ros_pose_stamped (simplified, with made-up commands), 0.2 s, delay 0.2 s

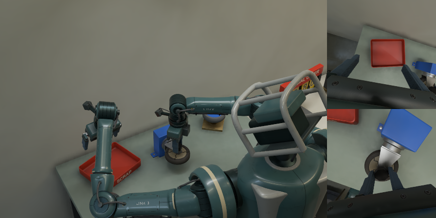R 479 136 114, 0 0 -100, 73 -68 0, 34. L 506 427 232, 38 8 -92, 20 -98 1, 110. Base. Camera -751 670 1428, 71 -28 -64, -37 -93 -1
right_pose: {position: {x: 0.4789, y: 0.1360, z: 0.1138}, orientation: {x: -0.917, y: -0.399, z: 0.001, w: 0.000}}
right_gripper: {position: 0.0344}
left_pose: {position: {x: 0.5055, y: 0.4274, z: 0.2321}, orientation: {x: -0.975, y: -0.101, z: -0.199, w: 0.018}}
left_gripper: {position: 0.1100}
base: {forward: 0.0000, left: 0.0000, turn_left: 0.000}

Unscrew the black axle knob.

right_pose: {position: {x: 0.4787, y: 0.1359, z: 0.1138}, orientation: {x: -0.957, y: -0.289, z: 0.000, w: 0.000}}
right_gripper: {position: 0.0454}
left_pose: {position: {x: 0.5049, y: 0.4271, z: 0.2326}, orientation: {x: -0.974, y: -0.101, z: -0.200, w: 0.018}}
base: {forward: -0.0002, left: -0.0001, turn_left: 0.000}
